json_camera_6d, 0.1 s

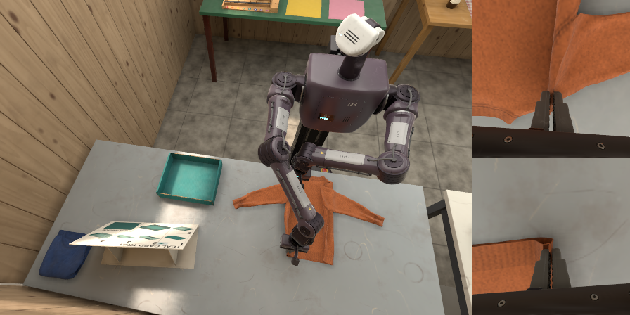R 230 406 1135, -8 58 81, -98 -18 3, 3. L 278 115 1268, -2 47 88, -99 -15 6, 4. Base. Camera 1231, -3 -47 -88
{"right": {"position": [0.230, 0.406, 1.135], "rotation": [-0.163, 0.794, -0.586, -0.983, -0.181, 0.029], "gripper": 0.003}, "left": {"position": [0.278, 0.115, 1.268], "rotation": [-0.164, 0.871, -0.463, -0.986, -0.153, 0.060], "gripper": 0.004}, "base": [0.000, 0.000, 0.000]}

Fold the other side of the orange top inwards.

{"right": {"position": [0.240, 0.406, 1.131], "rotation": [-0.156, 0.780, -0.606, -0.979, -0.204, -0.011], "gripper": 0.004}, "left": {"position": [0.296, 0.115, 1.263], "rotation": [-0.168, 0.871, -0.461, -0.984, -0.172, 0.034], "gripper": 0.006}, "base": [0.000, 0.000, 0.000]}
